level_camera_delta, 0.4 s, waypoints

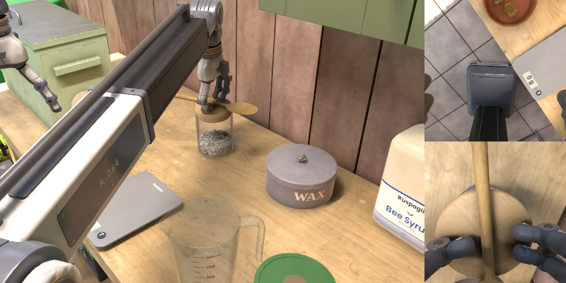R -4 475 941, 6 99 15, 48 -16 86, 34, tips 0 -28 129, 12 23 131, -12 24 131. L -399 355 709, 0 100 0, 100 0 3, 126, tips 0 75 145, 12 -74 147, -12 -74 147. Camera 619, -1 53 85, 100 3 0

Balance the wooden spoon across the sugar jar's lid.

R497445492500500500523t500490505i500513504m500512504 L500500501
